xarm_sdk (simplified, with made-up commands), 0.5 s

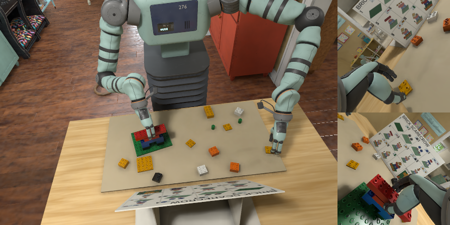R 425 -152 886, 1 0 -100, 98 21 1, 31, tips 12 18 104, 19 61 105, 4 61 105. L 519 325 829, 0 -1 -100, -97 24 0, 40, tips 13 -13 104, 18 -65 105, 4 -65 105. Base. Camera 965 -72 1594, -67 0 -75, 9 99 -8
right.set_servo_cartesian([424.9, -152.3, 886.4, 179.7, 0.1, 102.2])
right.set_gripper_position(326)
right.move_thumb(12.2, 17.5, 104.2)
right.move_index(18.5, 60.7, 104.8)
right.move_middle(3.8, 61.3, 104.6)
left.set_servo_cartesian([519.2, 324.5, 829.3, 179.9, -0.3, -103.9])
left.set_gripper_position(423)
left.move_thumb(13.0, -12.6, 104.3)
left.move_index(17.6, -65.3, 105.0)
left.move_middle(3.7, -65.3, 105.1)
base.move(0.0, 0.0, 0.0)

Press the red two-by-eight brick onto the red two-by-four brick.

right.set_servo_cartesian([424.8, -152.6, 894.5, 179.8, 0.1, 103.0])
right.set_gripper_position(416)
right.move_thumb(12.7, 14.3, 104.3)
right.move_index(17.7, 65.2, 104.8)
right.move_middle(3.8, 64.9, 104.6)
left.set_servo_cartesian([518.6, 324.7, 829.4, 180.0, -0.4, -103.9])
left.set_gripper_position(428)
left.move_thumb(13.1, -12.3, 104.3)
left.move_index(17.6, -65.1, 104.9)
left.move_middle(3.8, -65.1, 105.0)
base.move(0.1, -0.1, 0.0)
